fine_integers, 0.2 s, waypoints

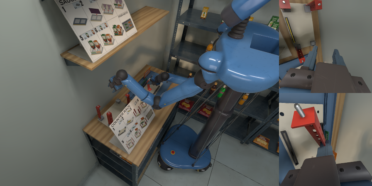R 540 -36 948, 67 -5 -74, 73 23 64, 2. L 658 353 1141, 52 -6 -85, 82 -23 52, 46. Base. Camera 56 972 1984, 35 -59 -73, -85 -52 2
54038,-3645,94792,15579,19324,5385,249,65847,35299,114124,21393,16543,5404,4557,0,0,0

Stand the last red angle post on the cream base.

53987,-6982,96067,18263,16974,6510,11,66046,28998,112948,21880,15165,4803,4557,0,13,1
